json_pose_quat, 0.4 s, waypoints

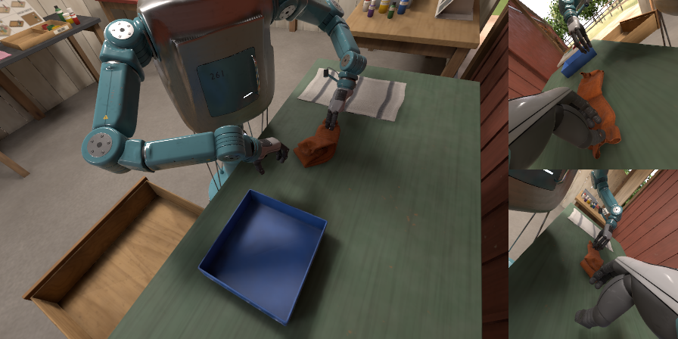R 406 -20 881, -1 10 -100, -14 99 10, 56, tips 15 11 124, 21 82 126, 4 82 126. L 315 302 817, -1 -10 -99, -62 78 -8, 13, tips 15 -31 124, 21 -58 126, 4 -61 125. Base. Camera 818 -243 1437, -59 24 -77, 48 87 -10
{"right": {"position": [0.406, -0.020, 0.881], "rotation": [0.003, 0.069, -0.996, -0.049], "gripper": 0.056, "thumb": [0.015, 0.011, 0.124], "index": [0.021, 0.082, 0.126], "middle": [0.004, 0.082, 0.126]}, "left": {"position": [0.315, 0.302, 0.817], "rotation": [0.019, 0.325, -0.944, 0.048], "gripper": 0.013, "thumb": [0.015, -0.031, 0.124], "index": [0.021, -0.058, 0.126], "middle": [0.004, -0.061, 0.125]}, "base": [0.000, 0.000, 0.000]}

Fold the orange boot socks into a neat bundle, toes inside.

{"right": {"index": [0.021, 0.081, 0.126], "middle": [0.004, 0.083, 0.126]}, "left": {"position": [0.317, 0.298, 0.814], "gripper": 0.000, "thumb": [0.015, -0.038, 0.124], "index": [0.021, -0.049, 0.126], "middle": [0.004, -0.053, 0.125]}}
